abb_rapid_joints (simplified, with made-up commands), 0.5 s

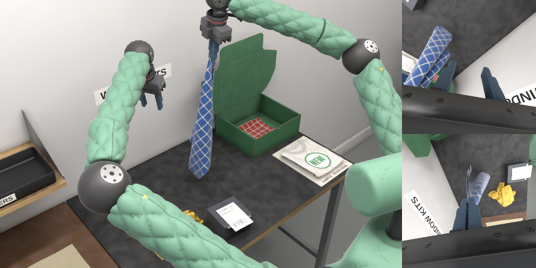R joints 121 28 -89 74 109 -106 -37, 847 -118 546, 11 3 -99, -99 6 -11, 2. L joints 122 30 -105 78 119 -84 -14, 894 108 422, 11 -20 -97, 87 50 0, 48. Torso joints 556. Base. Camera -198 761 1223, 63 -50 -59, -63 -78 -2
T_ROB_R: MoveAbsJ [121.1,27.7,-88.9,74.3,108.7,-106.0,-36.9], v10, fine, tool0;
T_ROB_R: g_MoveTo 1.8;
T_ROB_L: MoveAbsJ [121.9,29.9,-105.3,77.8,119.5,-83.9,-14.3], v10, fine, tool0;
T_ROB_L: g_MoveTo 48.3;
Set_torso [556.3];
Set_base [0.0,0.0,0.0];

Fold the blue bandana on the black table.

T_ROB_R: MoveAbsJ [121.4,27.3,-88.9,74.2,107.2,-106.6,-41.2], v20, fine, tool0;
T_ROB_R: g_MoveTo 2.2;
T_ROB_L: MoveAbsJ [115.6,40.4,-100.7,88.9,118.9,-67.0,-19.6], v150, fine, tool0;
T_ROB_L: g_MoveTo 51.3;
Set_torso [557.5];
Set_base [-0.1,0.2,0.0];
